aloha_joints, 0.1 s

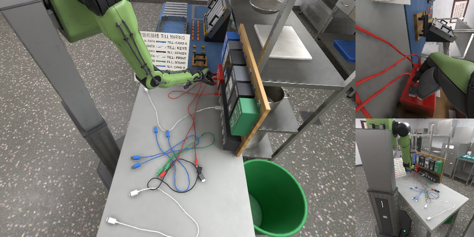R joints 12 0 56 -7 -65, 600 -193 876, 58 -54 -61, 69 72 1, 2, tips 15 34 124, 16 57 126, 7 45 62, -10 43 55. Torso joints 920. Base. Camera -140 -691 1628, 41 45 -79, 76 -65 2
[0.210, -0.001, 0.986, -0.128, -1.131, 0.02, 0.015, 0.034, 0.124, 0.016, 0.057, 0.126, 0.007, 0.045, 0.062, -0.010, 0.043, 0.055, 0.920, 0.000, 0.000, 0.000]

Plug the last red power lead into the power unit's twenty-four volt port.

[0.220, 0.002, 0.979, -0.141, -1.130, 0.00, 0.018, 0.044, 0.122, 0.017, 0.050, 0.123, 0.007, 0.045, 0.062, -0.010, 0.042, 0.056, 0.920, 0.000, 0.000, 0.000]
